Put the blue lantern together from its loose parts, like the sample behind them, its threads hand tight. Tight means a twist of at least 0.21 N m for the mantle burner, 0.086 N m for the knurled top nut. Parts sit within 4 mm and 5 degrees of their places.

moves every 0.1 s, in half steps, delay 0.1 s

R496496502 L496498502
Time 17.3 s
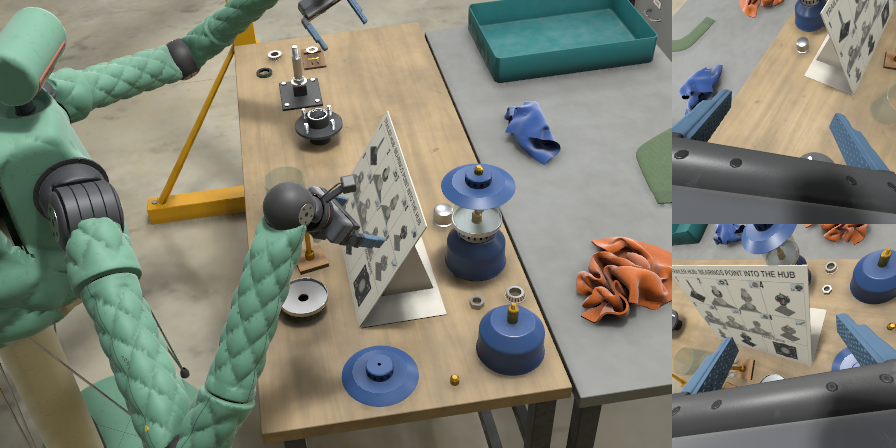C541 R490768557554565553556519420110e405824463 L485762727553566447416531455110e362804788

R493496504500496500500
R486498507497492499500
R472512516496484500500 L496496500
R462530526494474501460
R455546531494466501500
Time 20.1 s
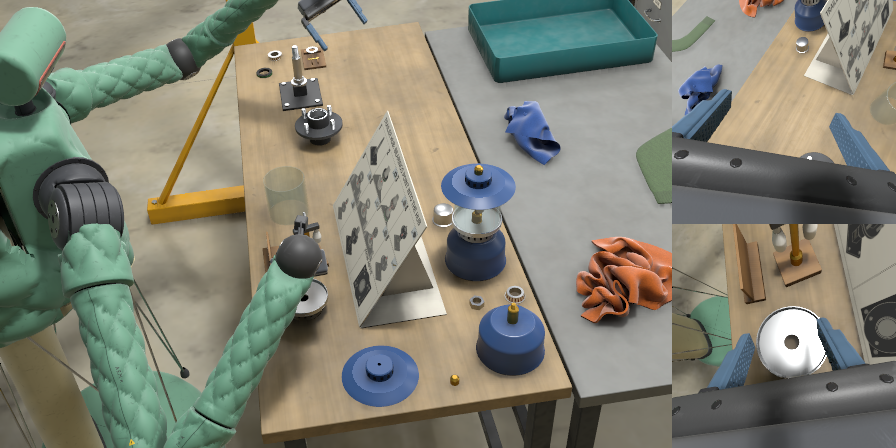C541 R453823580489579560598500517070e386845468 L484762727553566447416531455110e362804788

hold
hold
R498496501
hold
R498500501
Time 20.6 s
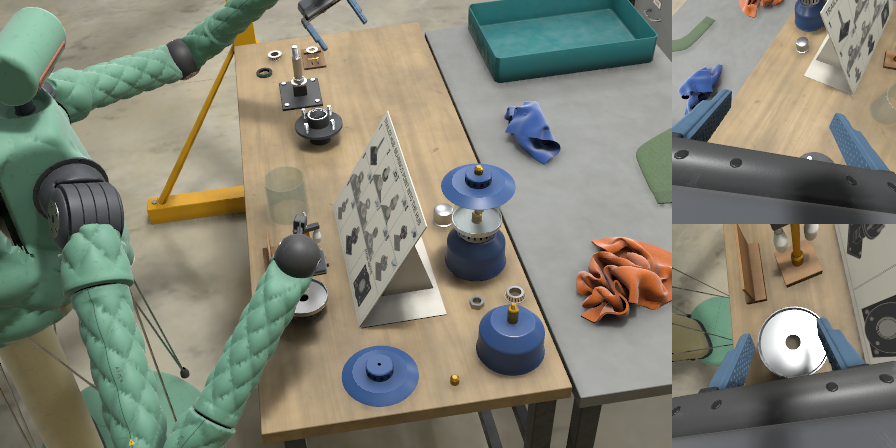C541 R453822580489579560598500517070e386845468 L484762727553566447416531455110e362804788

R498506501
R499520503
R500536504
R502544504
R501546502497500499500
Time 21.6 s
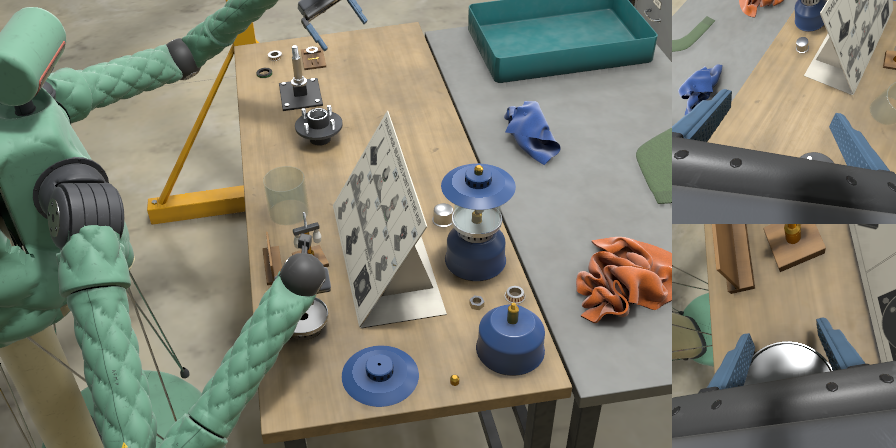C541 R454837581489580559598500517070e379849469 L484762727553566447416531455110e362804788

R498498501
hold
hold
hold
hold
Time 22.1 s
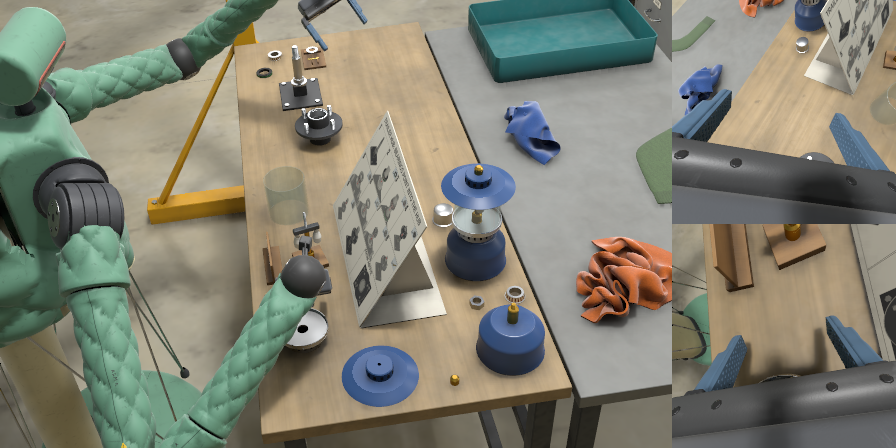C541 R454838581489580559598500517089e379849469 L485762727553566447416531455110e362804788

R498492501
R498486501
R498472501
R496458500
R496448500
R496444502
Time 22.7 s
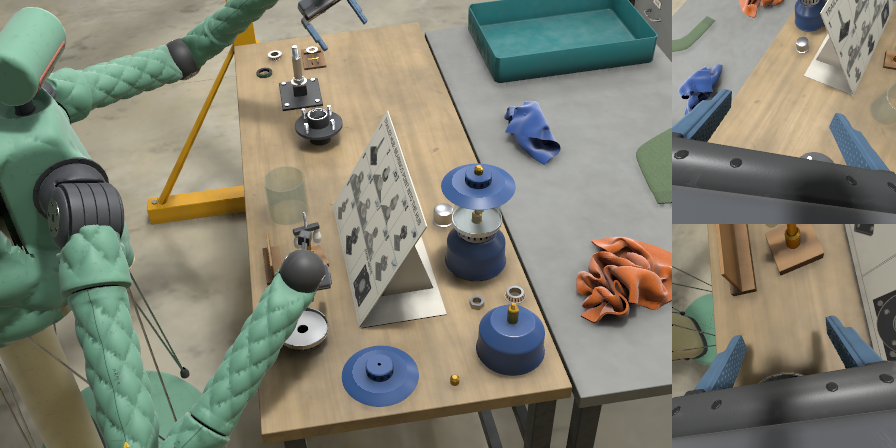C541 R454833581489580559598500517089e382848469 L485762727553566447416531455110e362804788

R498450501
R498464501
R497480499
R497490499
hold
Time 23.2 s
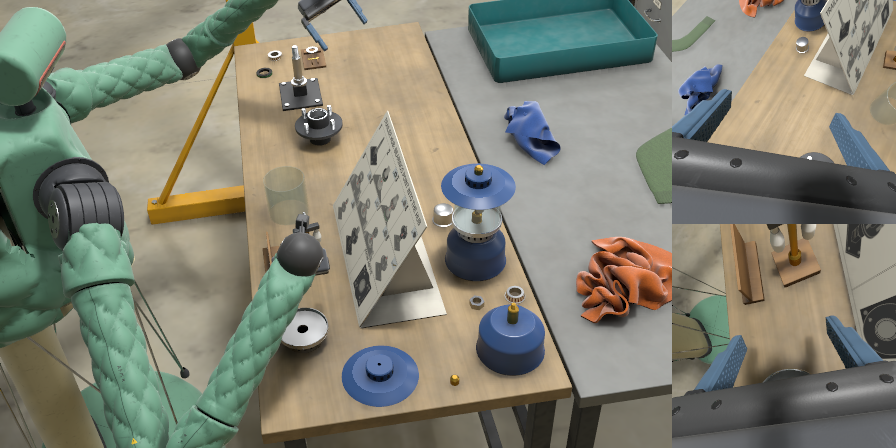C541 R454823581489580559598500517089e388844468 L485762727553566447416531455110e362804788

R496496502
hold
R497496495502502499500
R497496481502504499500
R496498462500508500481
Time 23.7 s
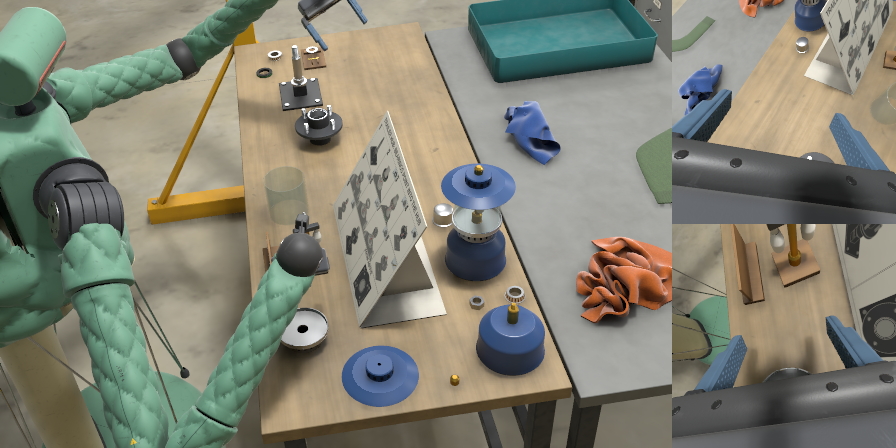C541 R454822580490579560599500516089e387844468 L485762727553566447416531455110e362804788

R496498442500512500500
R497498428500514500500
R497498423500514500500e442506491
R498498434499512498500e448484477
R496498453499508498500e461474475
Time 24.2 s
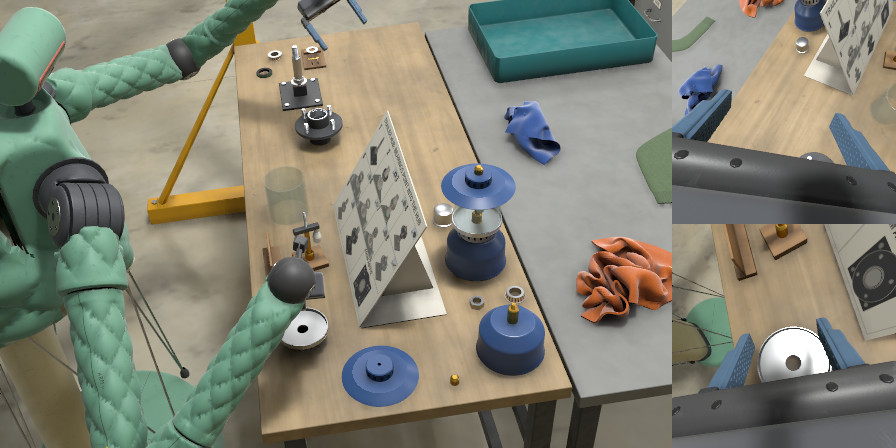C541 R454822563497579561600500505070e373849468 L484762727553566447416531455110e362804788

R498496474500506500500e482478482
R499496489
hold
hold
hold
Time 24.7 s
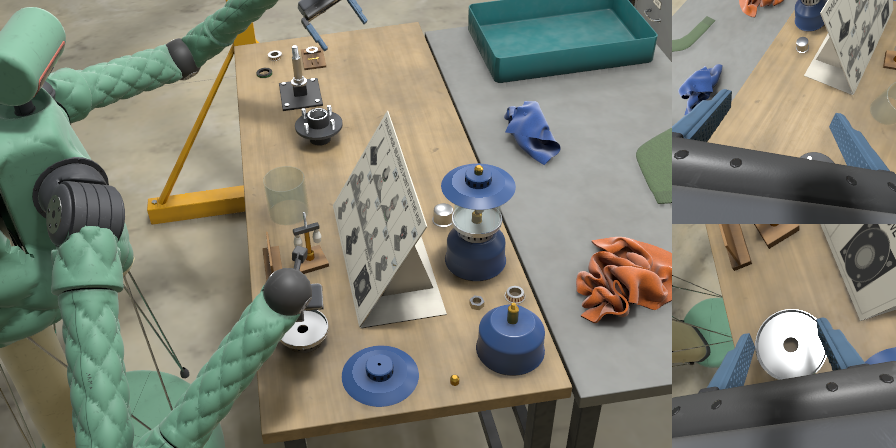C541 R454823558499579561600500502070e367846464 L485762727553566447416531455110e362804788

R496504500
R496512500
R497526499
R497538499498500501500
R497546499
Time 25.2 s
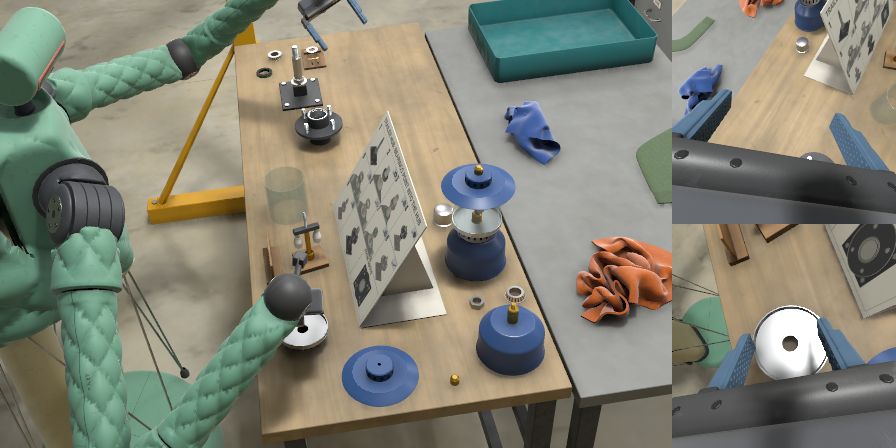C541 R454827558499579561600500502070e364847465 L484762727553566447416531455110e362804788

R497546499
R496536502
R498522501499500498500
R498512501
R497506499500500500519
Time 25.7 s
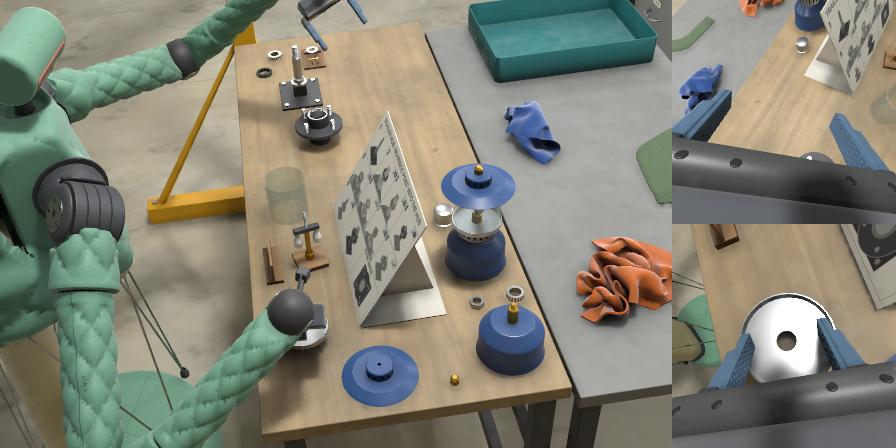C541 R454837558499580561600500502070e359850467 L484762727553566447416531455110e362804788

hold
hold
hold
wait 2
R498490501
R496480502
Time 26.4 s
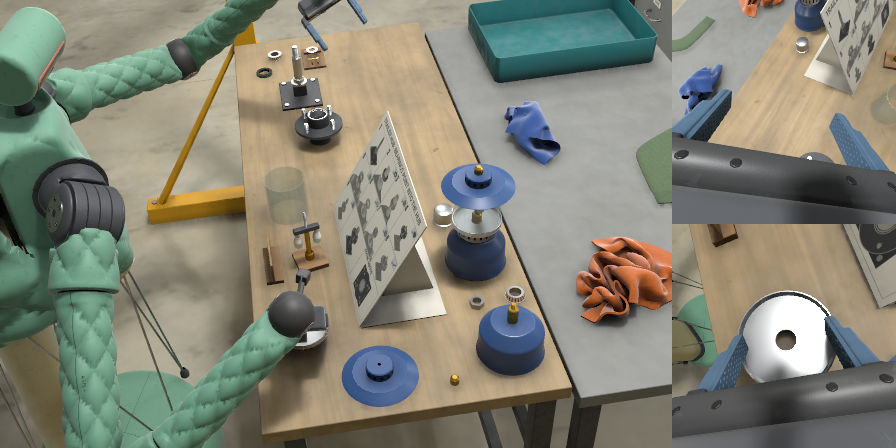C541 R454838557499580561600500502086e358851467 L485762727553566447416531455110e362804788

R496462502
R498450501
R498444501
R497446499
R496458500
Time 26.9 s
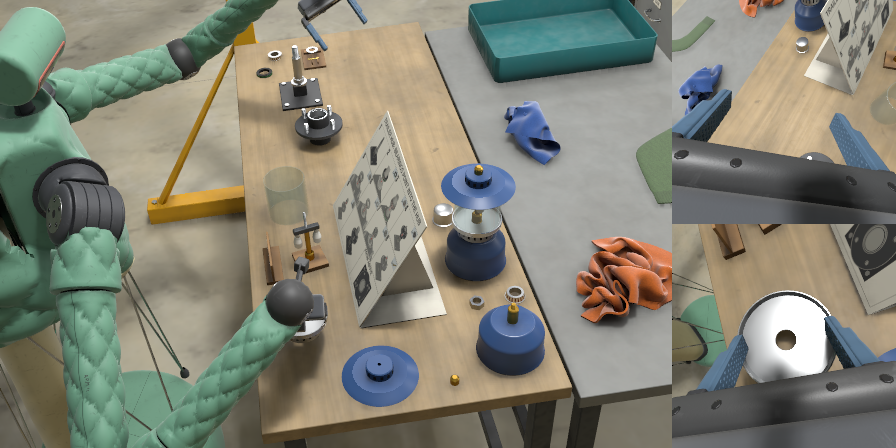C541 R454829558499580560600500502086e363848465 L485762727553566447416531455110e362804788

R498470501
hold
hold
hold
hold
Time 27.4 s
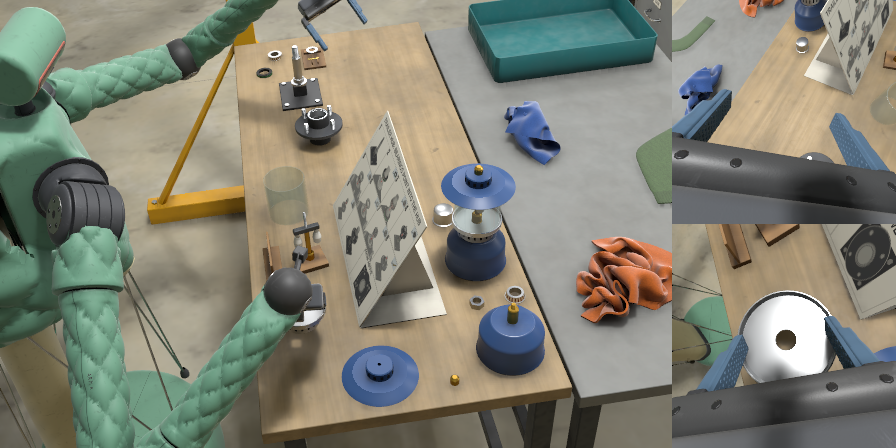C541 R454823558499580561600500502086e367846464 L485762727553566447416531455110e362804788

R502486495499504498500
R510476484499510498500
R530468465500518500500
R550466448500528500500
R568462435500534500500e523478488
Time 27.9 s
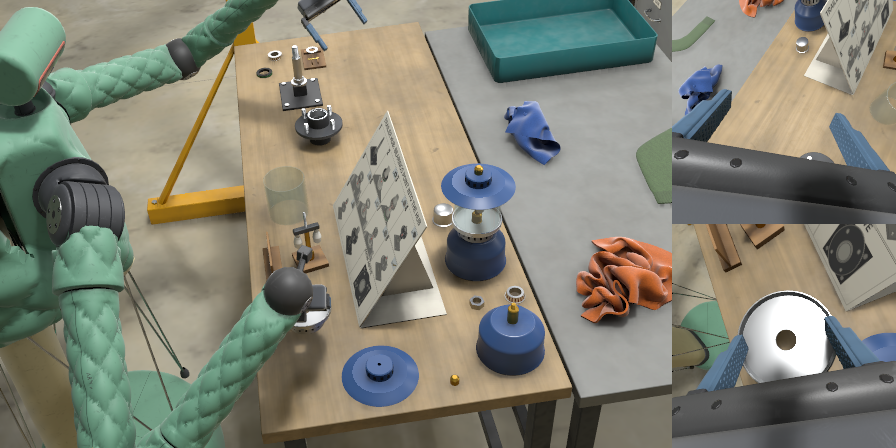C541 R459818553505580560600500492086e368846464 L484762727553566447416531455110e362804788

R578464432500538500500
R586464435500540500500
R593466440499540498500
R597468447499538498500
R601468452499540498500
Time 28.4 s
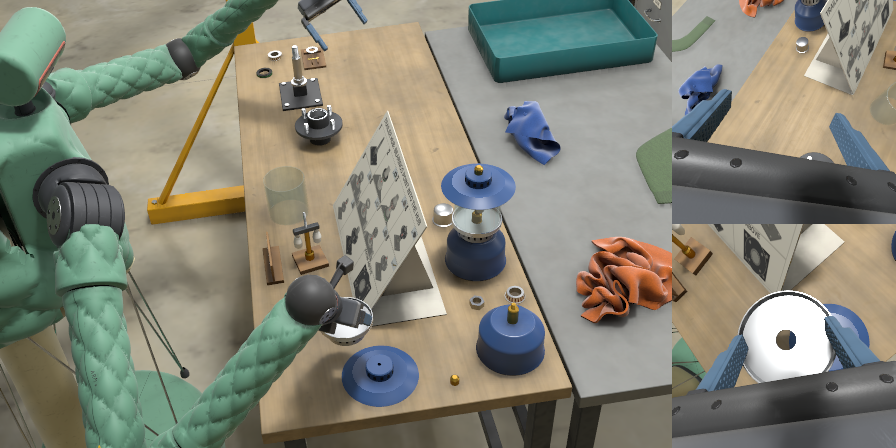C541 R482810536524580555591500460086e375840462 L485762727553566447416531455110e362804788

R605468459499540498500
R606468467499540498500
R609470477499540498500e566436485
R610472483499542498500e569428486
R611472494499542498500e572422488
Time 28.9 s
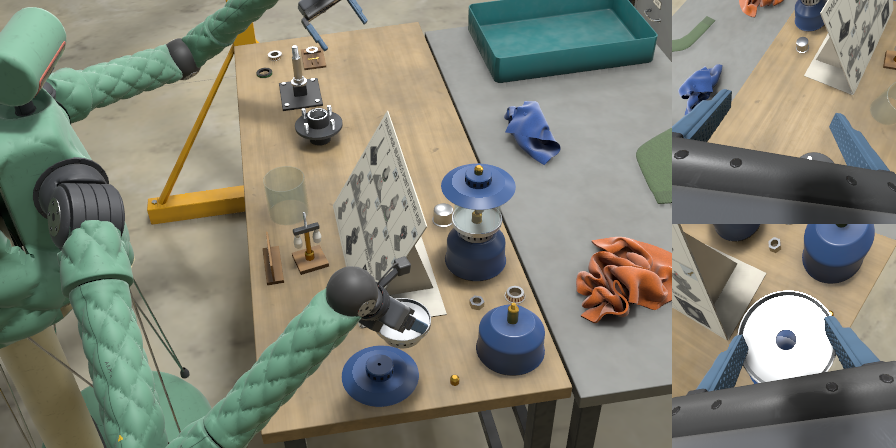C541 R511804528542580543572500430086e389829459 L485762727553566447416531455110e362804788

R608474502499540498500e573416490
R608476511499540498500
R607478518499540498500
R605478526499540498500
R601480532501540497500
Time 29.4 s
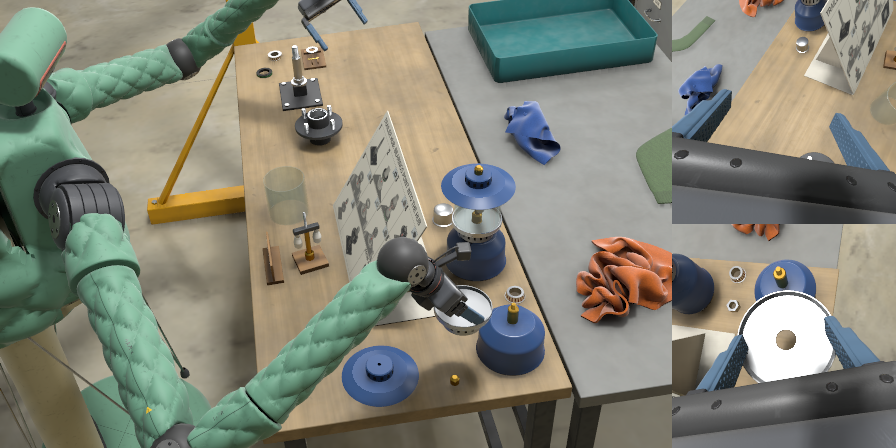C541 R540799530554580525542500409086e407807457 L485762727553566447416531455110e362804788

R585486536501534497500
R570490537499530498500
R556496532499526498500
R545506527499522498500
R531518522500516500500e542376530
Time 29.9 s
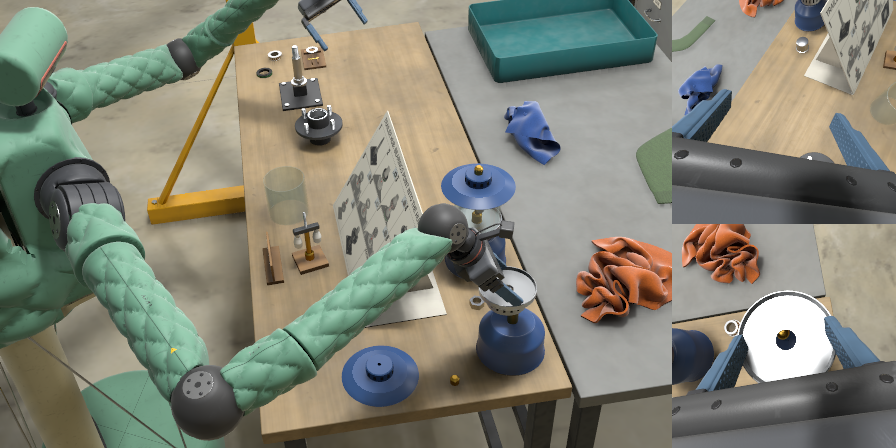C541 R560797539560580509515500401086e424773460 L485762727553566447416531455110e362804788

R513532513500508500500
R502538504
R493540499
R493526499
R494512501
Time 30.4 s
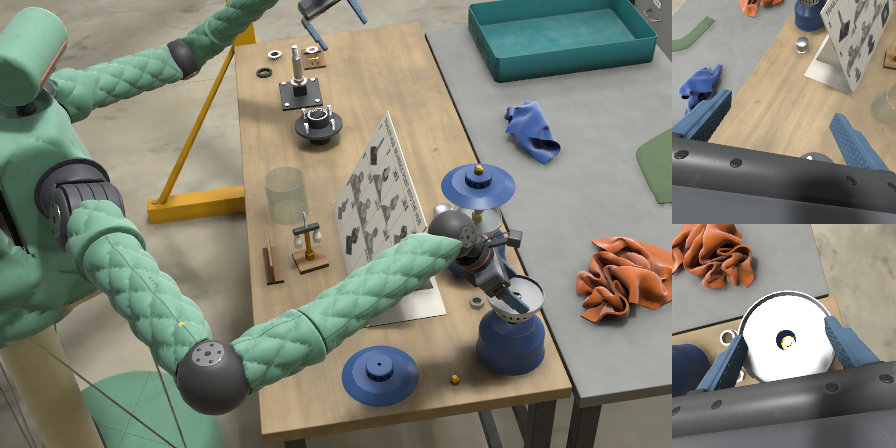C541 R564807541560580506510500400086e428762463 L485762727553566447416531455110e362804788

hold
hold
hold
hold
hold
R494494496
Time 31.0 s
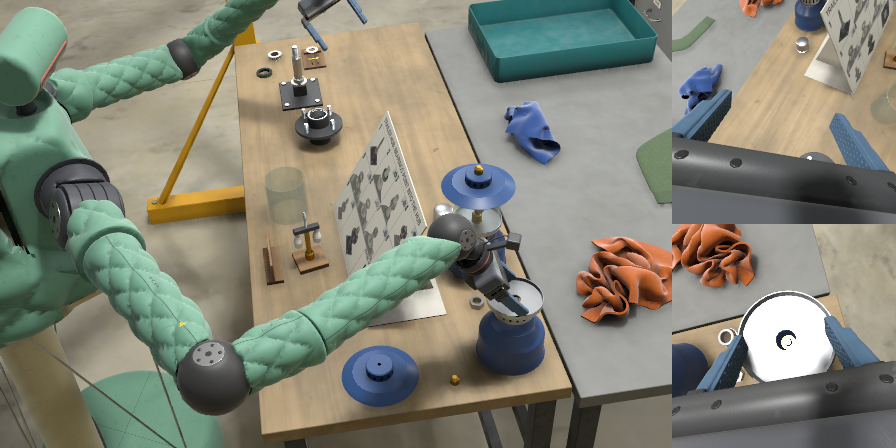C541 R564808542560580506510500400086e428762463 L484762727553566447416531455110e362804788

hold
hold
hold
R496500500
R496506500
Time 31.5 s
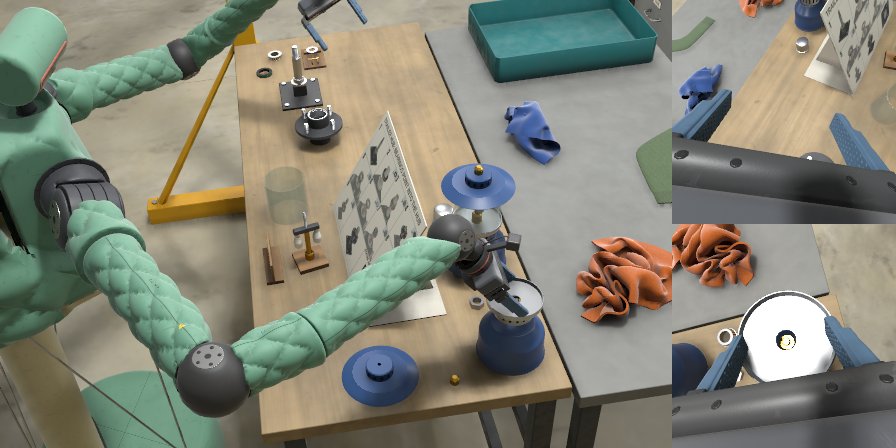C541 R564808541560580506510500400086e428763463 L484762727553566447416531455110e362804788

R496512502
R496516502501500497500
R496518500
R493516499
R494510501
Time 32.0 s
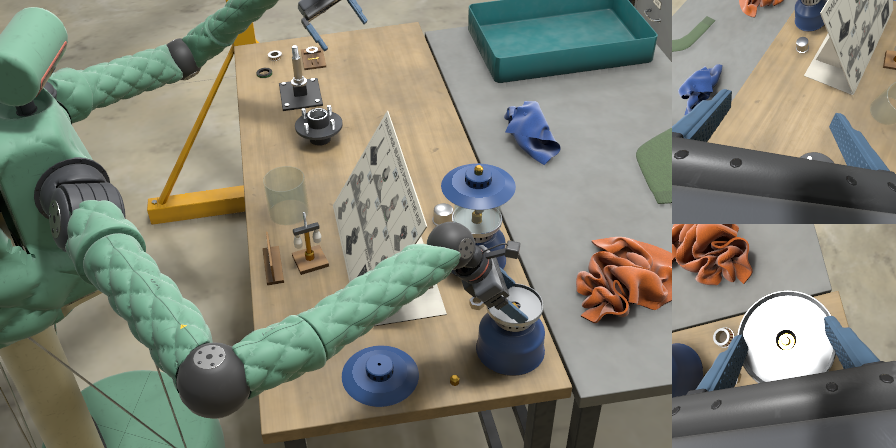C541 R564813541561579506510500400086e428763463 L485762727553566447416531455110e362804788

R496506500
hold
hold
hold
R496496500500500500490
R496496500500500500490
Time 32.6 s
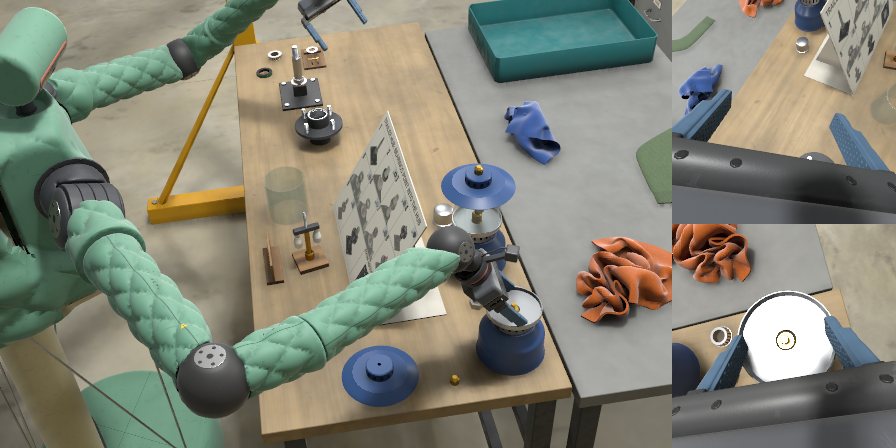C541 R564815541561579506510500400086e428763463 L484762727553566447416531455110e362804788

R496496500500500500490
hold
R495494498
hold
hold
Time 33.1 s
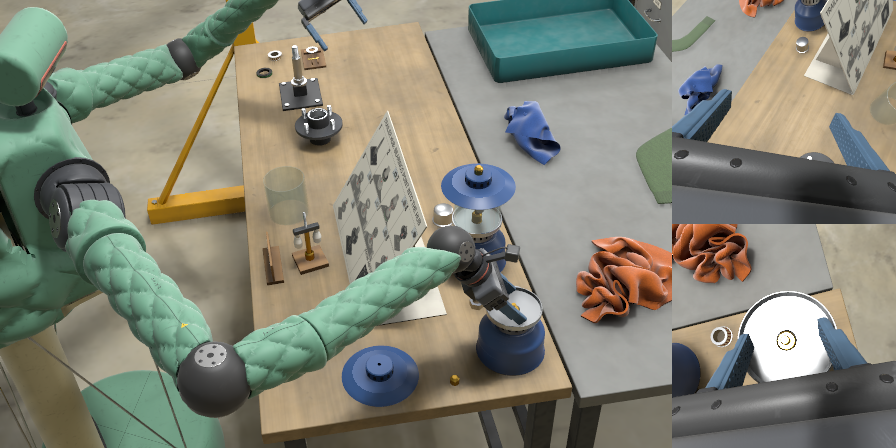C541 R564815542561579506510500400072e428763463 L485762727553566447416531455110e362804788

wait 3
R496484500
R496470500
R494448501501494502500
R491430500500488504500
R481412503499480507500
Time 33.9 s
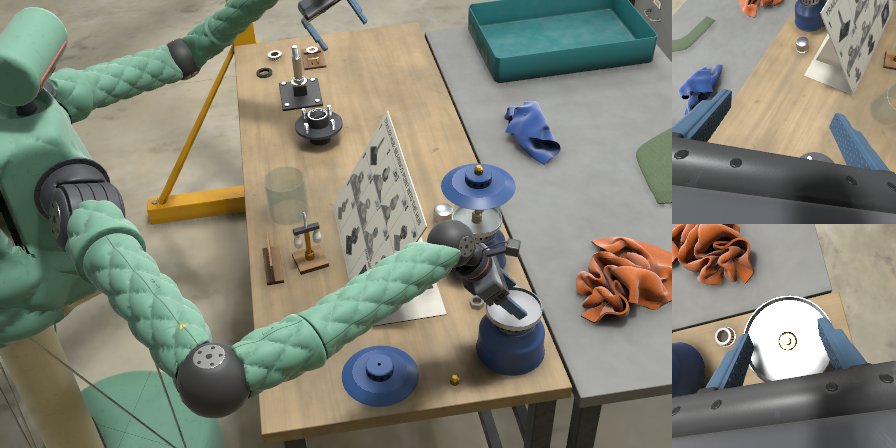C541 R564810542560580507512500401072e427763463 L485762727553566447416531455110e362804788

R470400504498472510500
R454398507496466511500
R439408508495464512510
R421418512496464513500
R411432518496466513500
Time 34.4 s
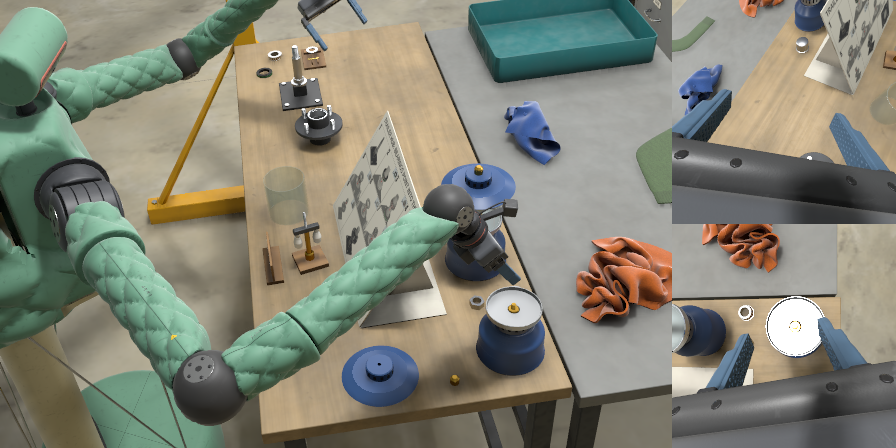C541 R555786543550585519536500407072e426767461 L484762727553566447416531455110e362804788

R400446523495464512500
R394460529493464513500e494518496
R390472535493464513500e494510496
R391482541492466511500e494508496
R393492545491466509500e497510499
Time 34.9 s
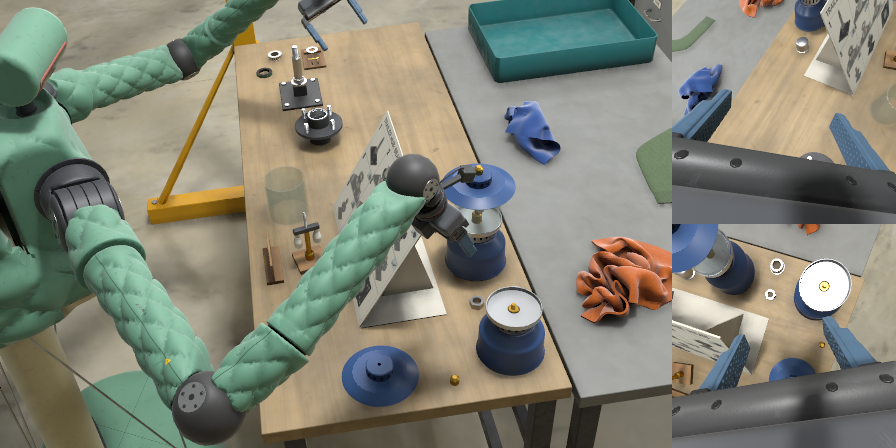C541 R530774548534590528563500423082e423778460 L485762727553566447416531455110e362804788

R393500549489464510500e500504500
R397506554490464512500
R397512558489464510500
R403518562488466508500
R407522564490466507500
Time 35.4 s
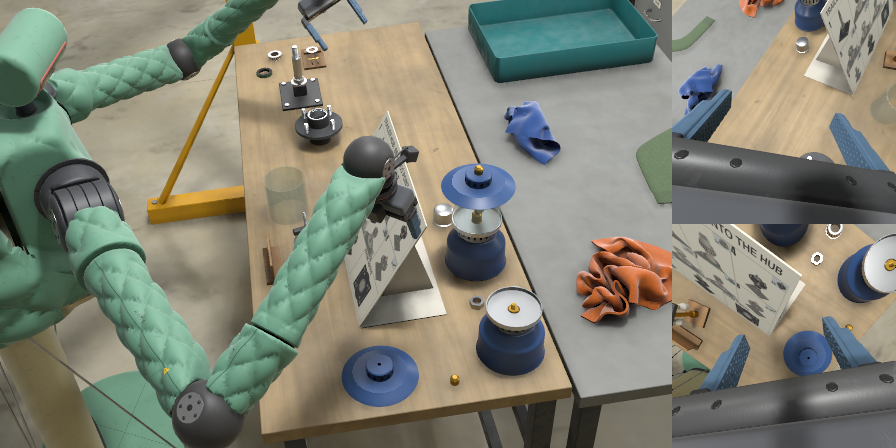C541 R504774560518594527584500446082e422782460 L485762727553566447416531455110e362804788

R411524567490466507500
R412528571488464508500
R419530574487464506500
R424534576488466504500
R427538579488466504500
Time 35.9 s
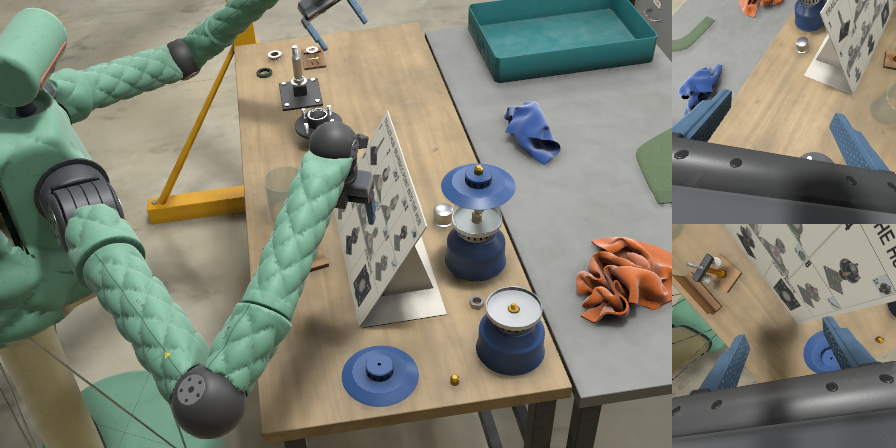C541 R482781577506598521597500474082e424771460 L485762727553566447416531455110e362804788

R432538579488466504500e530358534
R437540580487464502500e539348552
R440544586489464501500
R445546588488464499500
R453544584488466499500
